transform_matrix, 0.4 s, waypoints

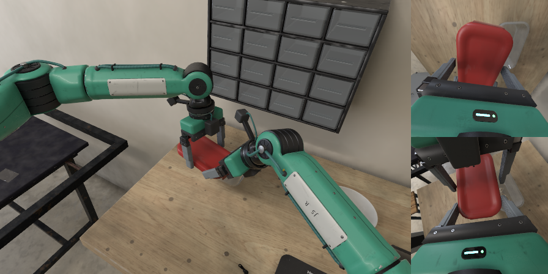R 646 -30 152, 16 68 -72, 97 -24 -1, 97. L 660 26 154, -5 -14 -99, 97 -25 -1, 110. Camera 190 -246 650, 67 39 -63, 51 -86 1
right matrix: 0.179 0.970 0.165 0.646 0.693 -0.243 0.678 -0.030 0.698 -0.008 -0.716 0.152; gripper: 0.097
left matrix: 0.246 0.968 -0.047 0.660 0.957 -0.251 -0.145 0.026 -0.152 -0.009 -0.988 0.154; gripper: 0.110

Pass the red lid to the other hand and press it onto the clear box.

right matrix: 0.179 0.970 0.165 0.646 0.693 -0.243 0.679 -0.030 0.699 -0.008 -0.715 0.152; gripper: 0.086
left matrix: 0.247 0.968 -0.047 0.660 0.957 -0.251 -0.144 0.026 -0.152 -0.009 -0.988 0.151; gripper: 0.086
